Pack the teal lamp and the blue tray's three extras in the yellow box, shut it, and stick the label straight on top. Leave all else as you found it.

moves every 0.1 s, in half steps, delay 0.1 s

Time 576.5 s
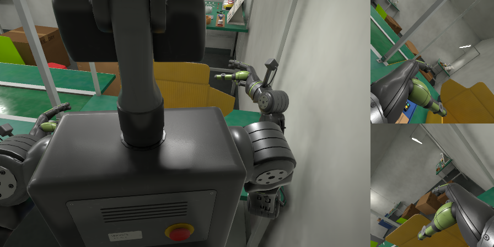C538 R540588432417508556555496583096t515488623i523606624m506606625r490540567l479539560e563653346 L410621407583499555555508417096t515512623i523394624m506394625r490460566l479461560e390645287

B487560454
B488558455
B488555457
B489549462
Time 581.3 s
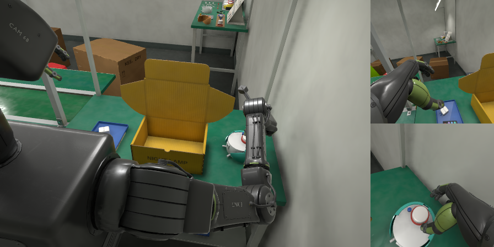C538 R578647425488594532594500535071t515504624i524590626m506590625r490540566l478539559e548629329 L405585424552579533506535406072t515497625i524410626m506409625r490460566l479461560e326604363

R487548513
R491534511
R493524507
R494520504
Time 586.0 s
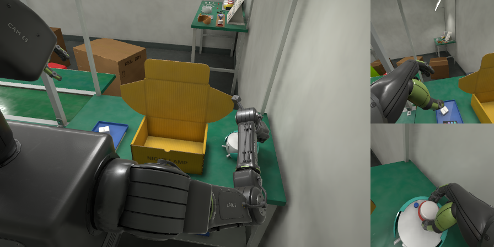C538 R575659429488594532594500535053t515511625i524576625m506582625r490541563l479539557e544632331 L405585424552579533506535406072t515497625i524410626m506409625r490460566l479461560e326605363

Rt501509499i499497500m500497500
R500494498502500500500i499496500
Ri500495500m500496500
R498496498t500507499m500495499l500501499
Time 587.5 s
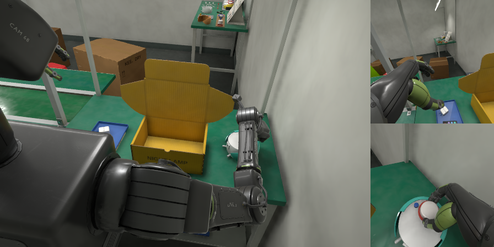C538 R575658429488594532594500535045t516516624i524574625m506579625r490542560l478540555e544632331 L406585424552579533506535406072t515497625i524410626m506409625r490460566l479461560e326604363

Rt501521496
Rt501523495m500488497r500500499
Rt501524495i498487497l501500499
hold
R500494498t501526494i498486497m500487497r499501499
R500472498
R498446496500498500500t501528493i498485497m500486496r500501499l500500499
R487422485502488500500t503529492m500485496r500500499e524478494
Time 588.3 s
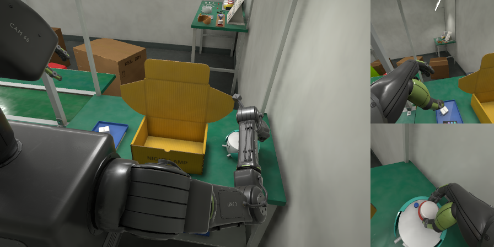C538 R575657429488594532594500535045t515516624i524574625m506579625r490542559l479541553e545632331 L406585424552579533506535406072t515497625i524410626m506409625r490460566l479461560e326604363

R473414470500478500500t503531492i498484496l500501499e530478479
R463414461500476500500e528484478
R450420458500478500500t504532491i499482495m500485496r500501499e520488480
R438426459500480502500e515490487
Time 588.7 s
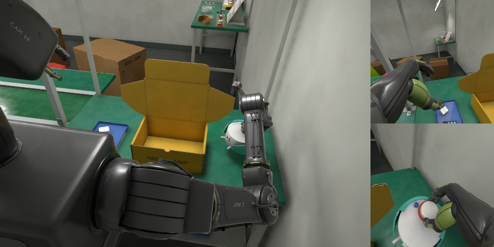C538 R570640424484594530588500547044t514517624i523574625m506578625r490542558l478541552e550628327 L406585424552579533506535406072t515497625i524410626m506409625r490460566l479461560e326604363

R429432464500482502500t505534490i498481495m499484496r500501498l500500499e510490495
R417444473500482502500
R410454484500480502500
R403466494498480502500
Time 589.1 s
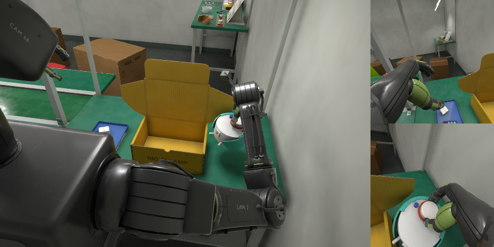C538 R554626416480594528581499559043t514517624i523574625m506577625r490543556l478542551e552626326 L406585424552579533505535406072t515497625i524410626m506409625r490460566l479461560e326604363

R400476505498482500500
R401488515500484500500
R402496523500484502500
R404504528500484502500
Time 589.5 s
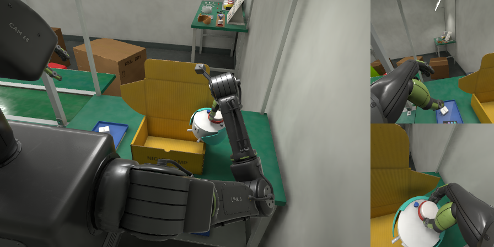C538 R536622417477594525573500568043t515517624i523574625m506577625r490543556l478542551e547627334 L406585424552579533506535406072t515497625i524410626m506409625r490460566l479461560e326604363

R407508534500486500500
R407510536500488500500
R415510533502488500500
R450506520
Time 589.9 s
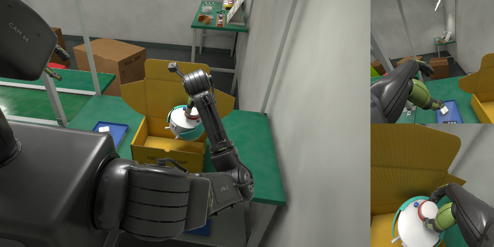C538 R512624425474594522564500577043t515517624i523574625m506577625r490543556l478542551e537629344 L405585424552579533506535406072t515497625i524410626m506409625r490460566l479461560e326604363

R484500505500498502500
hold
R504496496
hold
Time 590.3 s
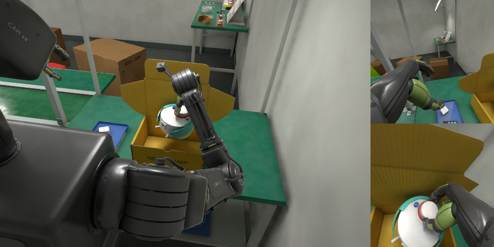C538 R505625428473594521562500579043t515517624i523574625m506577625r490543556l478542551e533629347 L405585424552579533506535406072t515497625i524410626m506409625r490460566l479461560e326604363

Rt505535489
R505520492
R512562481e516530454
R514592479e517540438
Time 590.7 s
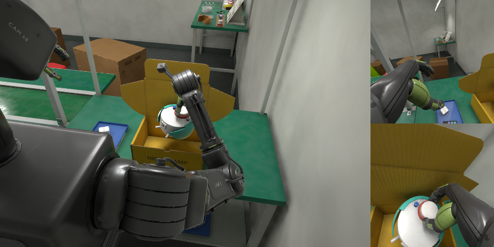C538 R506627427473594521562500579043t516517624i523574625m506577625r490543556l478542551e534630346 L405585424552579533506535406072t515497625i524410626m506409625r490460566l479461560e326604363

R513598485e507538441
R511584493e502528452
R512562495
R512542495
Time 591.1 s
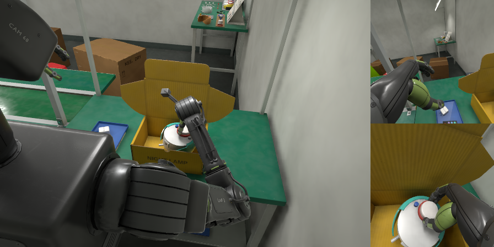C538 R508648425473594521561500579043t516517624i523574625m506577625r490543556l478542551e536638333 L405585424552579533506535406072t515497625i524410626m506409625r490460566l479461560e326604363

R510530495
R510522495
R510520497
R506514497
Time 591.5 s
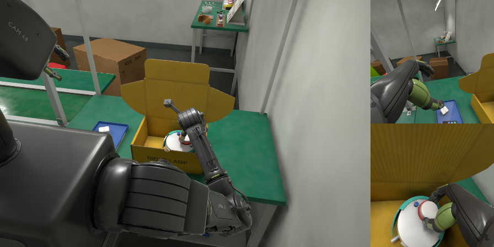C538 R510656424473594521562500579043t516517624i523574625m506577625r490543556l478542551e536640328 L405585424552579533506535406072t515497625i524410626m506409625r490460566l479461560e326604363

R504508496
Rt501534490
R502506496
hold
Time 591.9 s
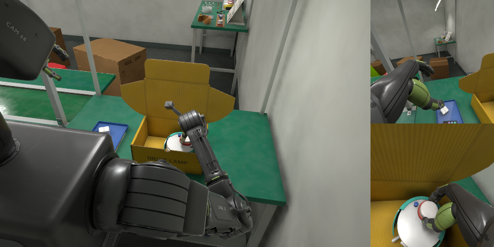C538 R511657425473594522561499579043t518517624i523575626m506577625r490543556l478542551e536640328 L405585424552579533506535406072t515497625i524410626m506409625r490460566l479461560e326604363

R502496498500500500500
hold
R502498498
hold
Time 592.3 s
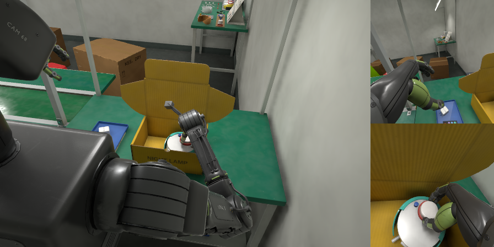C538 R511657425474594522562499579043t517517624i523574626m505577625r490543556l478542551e536640328 L405585424552579533506535406072t515497625i524410626m506409625r490460566l479461560e326604363

R500496498
Rt500534490
hold
hold
hold
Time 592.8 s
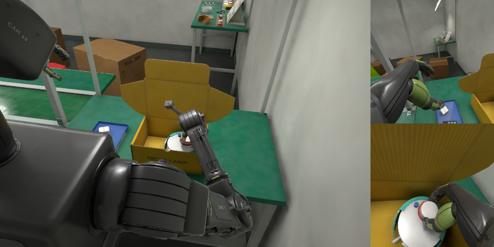C538 R511657424474594522562499579043t516517624i523574626m506577625r490543556l478542551e536640328 L405585424552579533506535406072t515497625i524410626m506409625r490460566l479461560e326604363

hold
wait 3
R502498498500500500500t501521496i499488498m500490498
Rt500504500i500498500m500498500
Rt500498500i500502500m500502500
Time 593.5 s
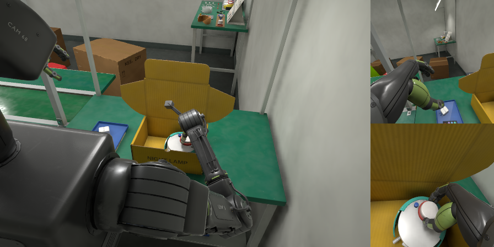C538 R511657425474594521562499579044t515517624i523575626m506577625r490543556l478542551e536640328 L405585424552579533506535406072t515497625i524410626m506409625r490460566l479461560e326604363

R500498498t500497500i500504500m500504500
Rt501492499i500508499m500509500r500499501l500499501
Rr500500503
Rt500496500i500504500m501502500r500499504l501498505
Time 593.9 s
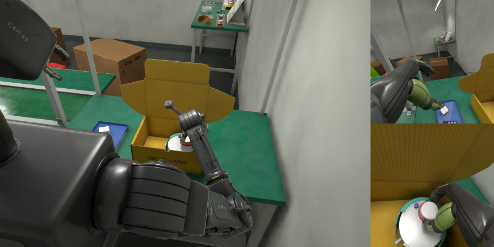C538 R511657425474594522562499579056t515511624i523581625m506584625r490543557l478541551e536640328 L405585424552579533506535406072t515497625i524410626m506409625r490460566l479461560e326604363

Rt500500501r500499503l501499504
Rr500498506l501498504
Rt500502500m500499500l501499503
Rr500499504
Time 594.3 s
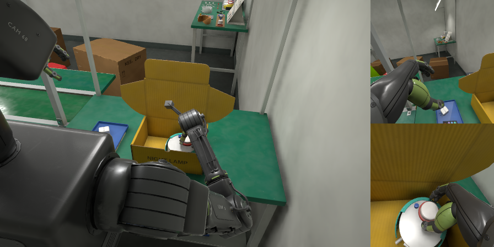C538 R511657425474594522562499579060t515509625i523583626m506584625r490541561l479539556e536640328 L405585424552579533506535406072t515497625i524410626m506409625r490460566l479461560e326604363

Rr500500502l500500502
hold
Rr500500501
R502496498l500501501
R502490496
R500476496
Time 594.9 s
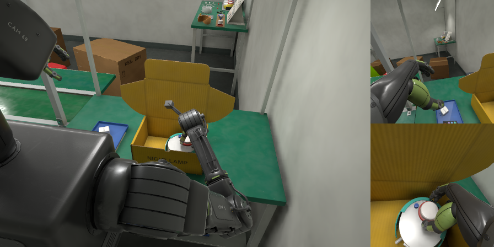C538 R511656424474594521562499579058t515511624i523583626m506584625r490540566l478539559e536640328 L405585424552579533506535406072t515497625i524410626m506409625r490460566l479461560e326604363

R500458498
R500440496502498502500
R499422486508498501500
R498410476512496501500
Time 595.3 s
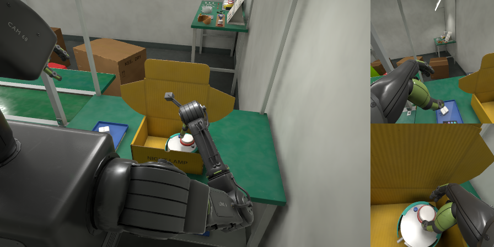C538 R511646424473594523561498579058t515511624i523583626m506584625r490540566l478539560e537638331 L405585424552579533506535406072t515497625i524410626m506409625r490460566l479461560e326604363

R497404468514494501500
R499404466514492499500
R499404470514490499500e525472510
R498406472516488501500
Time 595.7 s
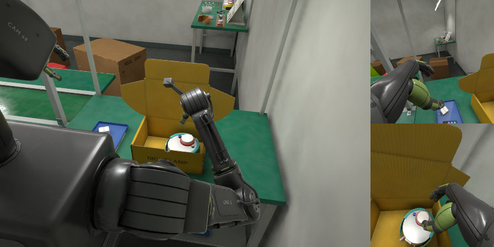C538 R510626417472591531557489581058t515510624i523583626m506584625r490540566l478539560e541635332 L405585424552579533506535406072t515497625i524410626m506409625r490460566l479461560e326604363

R498404474518486500500
R496404476520482500500
R494402476520480500500
R492402475520480502500
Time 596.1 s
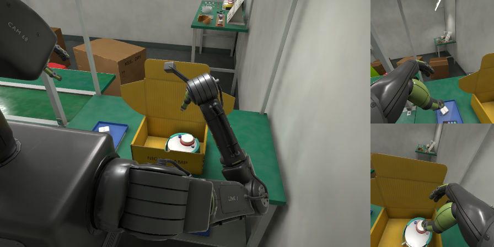C538 R509605413468586541547477585058t515510624i523583626m506584625r490540566l478539560e546628334 L405585424552579533506535406072t515497625i524410626m506409625r490460566l479461560e326604363

R492404473520478502500
R492420477518480500500
R495458486
hold
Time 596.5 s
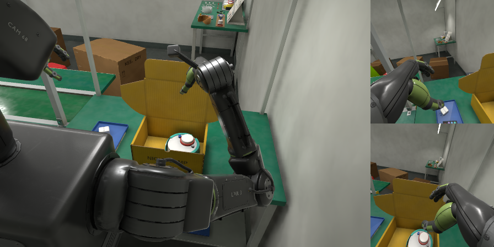C538 R507586408462580547535465587058t515510624i523583626m506584625r490540566l478539560e548622338 L405585424552579533506535406072t515497625i524410626m506409625r490460566l479461560e326604363

R500498498
hold
B499500497
B494499486
B486498469
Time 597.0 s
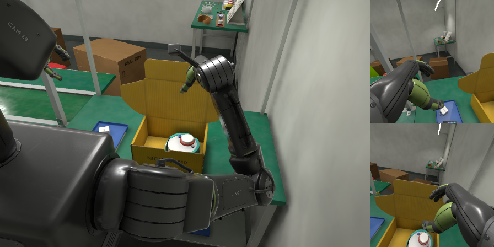C538 R508586407462580547535466587058t515510624i523583626m506584625r490540566l478539560e549621338 L406585424552579532505535406072t515497625i524410626m506409625r490460566l479461560e326604364

B479498453
B474498442
B472498438
B473498440
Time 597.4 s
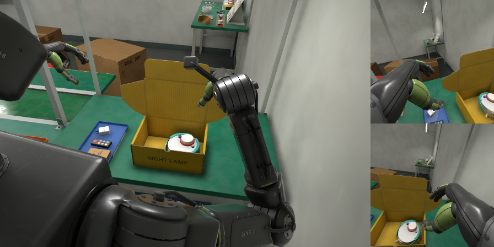C538 R523586385469580552548466581058t515510624i523583626m506584625r490540566l478539560e552621315 L425585417556579524491535407072t515497625i524410626m506409625r490460566l479461560e334604369

B477498448
B483498462
L499500506500500500500 B491499479
L498500504
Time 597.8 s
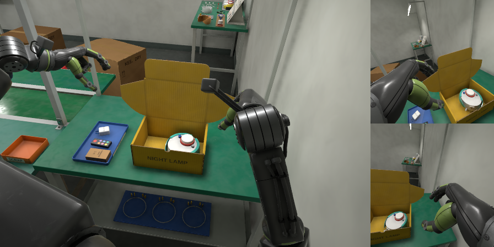C538 R533586364477579556558465573058t515510624i523583626m506584625r490540566l478539560e552622286 L440585409559579516478535409072t515497625i524410626m506409625r490460566l479461560e346604374

hold
hold
hold
hold
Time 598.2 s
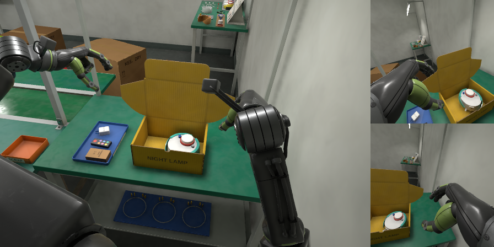C538 R533587364477580556559466573058t515510624i523583626m506584625r490540566l478539560e552622284 L441585410559579516477535409072t515497625i524410626m506409625r490460566l479461560e347604375

hold
hold
hold
hold
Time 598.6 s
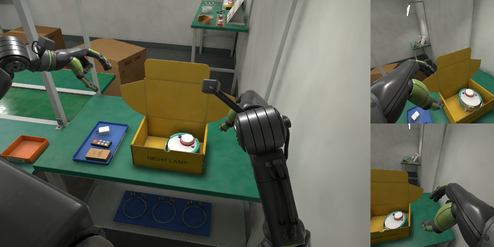C538 R533586363477580556559466573058t515510624i523583626m506584625r490540566l478539560e552622284 L441585409559579516477535409072t515497625i524410626m506409625r490460566l479461560e347604375

R484532523494490497500t500512500i500488500m500488500 L524532494497494508500t500491500i500511500m501512500
R468566547485480491500 L547566490491490517500
R465580557483478491500t500503500i500499500m500499500 L555578489491490517500t500491500i500511500m500512500
R467578557483478491500t501514498i500494499m500494499r500500498l501500498 L553580489491490517500t500491500i500510500m500507500
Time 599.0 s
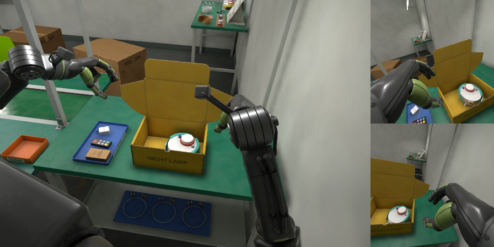C538 R529596370476585548551469581038t515520624i523573626m506573625r490540566l478539560e550624286 L447595408552584515479530407054t515489625i524420626m507420625r490460566l479461560e353607377

R465578555485480491500t500501500i500496500m500498500r500499500l501500500 L551582488493490515500t500491500i500505500m500505500
R464576553487482491500t501513497i499489498m500491498r500500499l500500499 L547580486495492512500t500492500i500505500m500505500
R464580553487484493500t499497500i500499500m500501500r500500501l500500501 L545582486495492512500t500493499i500506499m500507499r500500499l500500499
R466580553489484493500t499496501i500502500m500501501 L545582486493492513500t500497500i500502500m500502500r499500500
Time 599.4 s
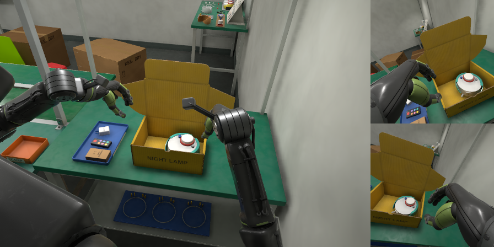C538 R522614382475591533536477590025t516528623i523567625m506569624r490540565l479539559e545627290 L458613406542590514483523404037t515479625i524428626m506427625r490460566l479461560e366615380

R468582551489484493500 L543584488493492513500t500499500
R472584547489486493500 L539586489493492513500e543530492
R475588538490486495500 L531588491493492513500e535528489
R480584528492488495500 L521584492495492512500e529528485
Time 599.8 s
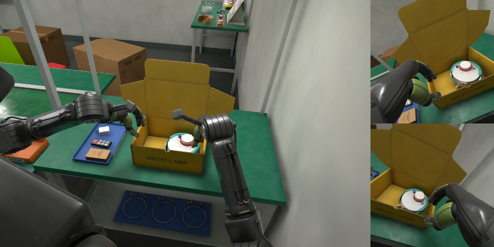C538 R515633393476595522524484596034t515522625i523571625m506572626r490540566l479539560e540631296 L467633404532594511487516402033t515477625i524429626m507429625r490460566l478461559e377622378

R489552513496492496500 L511550493497496508500r501500500
L504514496l501500500
hold
hold
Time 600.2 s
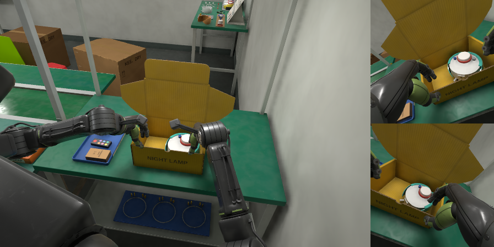C538 R513643396477596518519487597034t515522625i523571625m506572626r490540566l479539560e537633297 L469642403527596510489513402033t515477625i524429626m507429625r490460566l479461559e381626376

hold
L498498500
R498510498t500506500i500496500m500494500 L498510500t500494500i500506500m500505500
R496532498500502500500 L498532500
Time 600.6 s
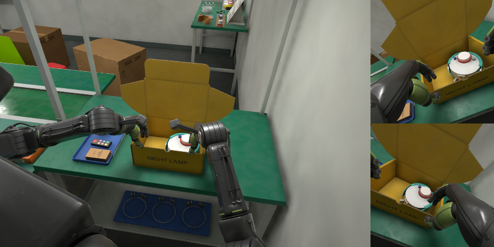C538 R514643396477596518519486597034t515522625i523571625m506571626r490540566l479539560e537633297 L469643403527596510489513402033t515477625i524429626m507429625r491460566l479461559e381626376

R494548497t500506500i500496500m500494500 L498548500t500494500i500506500m500505500
R496552496t500505500i500496500m500494500 L496550502t500495500i500506500m500505500
R498540498t500505500i500496500m500494500 L498538500t500495500i500506500m500505500
R498518498500502500500t500504500i500496500m500494500 L500518498500500498500t500495500i500506500m500505500
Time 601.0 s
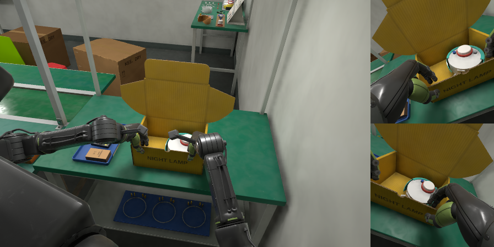C538 R513653396477596518520487597019t515530625i523565625m506563626r490540566l479539560e535637294 L469653404527596510489513401018t515470625i524437626m507436626r491460566l479461559e379630373

Rt500505500i500496500m500494500 Lt499494500i500506500m500506500
Rt500505500i500496500m500494500 Lt499494500i500506500m500505500
Rt500505500i500496500m500494500 Lt500494500i500507500m500506500
Rt500505500i500495500m500499499 Lt500494500i500506500m500506500
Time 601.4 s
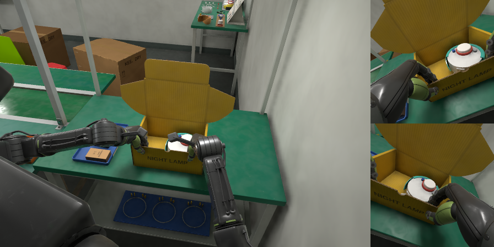C538 R513654396477596518520487597007t515536625i523560625m507557626r490540566l479539560e534638293 L469654404528596510489513402004t515463625i524445626m507442626r491460566l479461559e378631372

Rt500505500i500495500 Lt500495499i500502499m500506499
Rt500505500i500495500 Lt500494498i499505498m500501499
R499500492500502500500i500495500 L500500498500504500500t501487495i498507497m499503497r500499498l500500499
R496502482500510500500t500505498i500498499m500497499 L500502496500510500500t502480492i498509496m499506496r500500497l500500497
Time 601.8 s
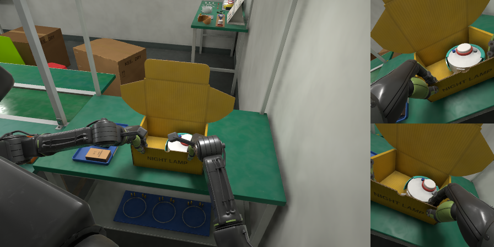C538 R513654396477596518521487597001t515540625i524555626m507556625r490540566l479539560e534637293 L469654404528596510489513402000t515462625i524448626m507446625r491460566l479461559e378631372

R495502470500516498500t501511496i499495498m499494498r500500498l500500498 L500502496502516500500t503478492
R493502462500520498500t501515493i498491495m499490495r500500497 L500500498502520500500t503479492i498507497r499500497l501500497
R492500458500524500500t501515494i497489496m499489495l501500497 L504500498500522500500m500503499r499500497e479484508
R492500458500524500500t501513495r500500497 L506500499500524500500r500500497l501499498
